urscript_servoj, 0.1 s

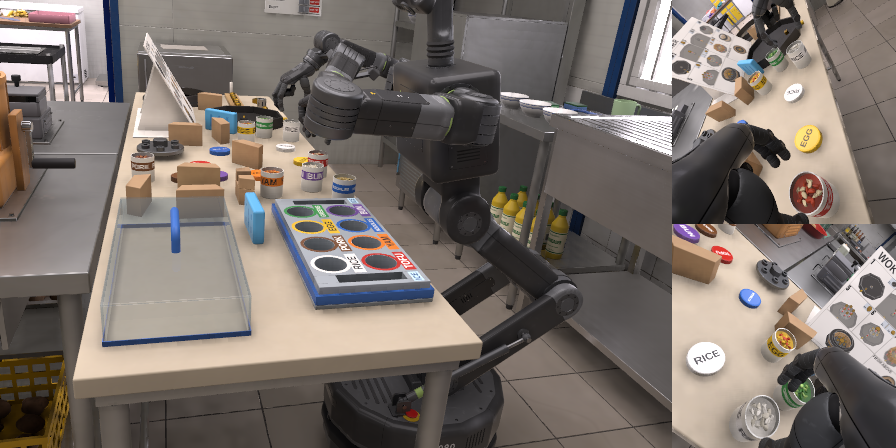R joints 109 115 -79 126 95 -70 4, 327 -461 106, 0 0 -100, 99 14 0, 60, tips 15 9 124, 23 84 126, 6 84 125, -10 40 66, -22 39 59. L joints 104 16 -78 126 75 -72 46, 317 -95 107, 0 0 -100, -38 92 0, 59, tips 15 -10 124, 24 -84 125, 6 -84 125, -10 -40 66, -22 -39 59. Torso joints 176. Base. Camera 631 1343 457, -24 -90 -37, -97 22 8
servoj([1.8968, 2.0092, -1.3865, 2.1998, 1.6665, -1.2224, 0.0714]) # right
rq_move(96) # right
set_thumb([0.015, 0.009, 0.124]) # right
set_index([0.023, 0.084, 0.126]) # right
set_middle([0.006, 0.084, 0.125]) # right
set_ring([-0.010, 0.040, 0.066]) # right
set_little([-0.022, 0.039, 0.059]) # right
servoj([1.8167, 0.2797, -1.3536, 2.1951, 1.3130, -1.2528, 0.7982]) # left
rq_move(97) # left
set_thumb([0.015, -0.010, 0.124]) # left
set_index([0.024, -0.084, 0.125]) # left
set_middle([0.006, -0.084, 0.125]) # left
set_ring([-0.010, -0.040, 0.066]) # left
set_little([-0.022, -0.039, 0.059]) # left
set_torso([0.176])
set_base([0.000, 0.000, 0.0000])

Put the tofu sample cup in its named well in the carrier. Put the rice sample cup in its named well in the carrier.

servoj([1.8959, 2.0322, -1.5048, 2.2215, 1.5992, -1.1314, 0.0654]) # right
set_ring([-0.010, 0.041, 0.066]) # right
set_little([-0.021, 0.039, 0.059]) # right
servoj([1.7512, 0.2826, -1.4216, 2.2162, 1.2063, -1.2228, 0.8156]) # left
rq_move(96) # left
set_thumb([0.015, -0.009, 0.124]) # left
set_ring([-0.010, -0.040, 0.065]) # left
set_little([-0.021, -0.039, 0.059]) # left
